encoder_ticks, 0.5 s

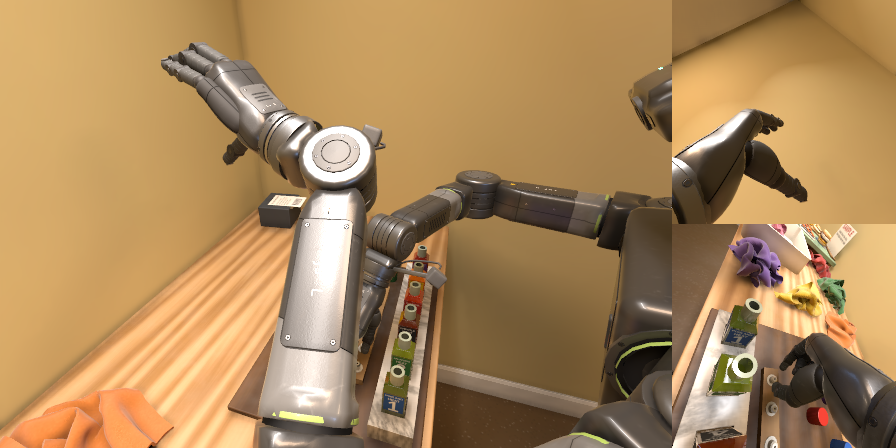R joints 98 3 -86 88 88 -57 -2, 434 184 67, 1 0 -100, 7 100 0, 11, tips 15 28 124, 16 65 125, 6 44 75, -10 40 66, -21 39 60. L joints 104 58 -54 113 20 -57 60, 604 275 488, 94 0 -34, -34 0 -94, 96, tips 15 12 123, 21 -106 124, 4 -106 125, -13 -107 122, -28 -104 102. Torso joints 171. Camera 199 528 574, 55 -68 -49, -78 -62 -2
3158,2084,1067,3047,3045,1404,2027,11,15,28,124,16,65,125,6,44,75,-10,40,66,-21,39,60,3227,2713,1429,3333,2275,1404,2731,96,15,12,123,21,-106,124,4,-106,125,-13,-107,122,-28,-104,102,171

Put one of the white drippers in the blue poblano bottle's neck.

3147,2082,1066,3037,3051,1405,1999,11,15,28,124,15,65,125,6,43,74,-10,40,65,-21,39,60,3227,2713,1429,3333,2275,1404,2731,96,15,12,123,21,-106,124,4,-106,125,-13,-107,122,-28,-104,102,171
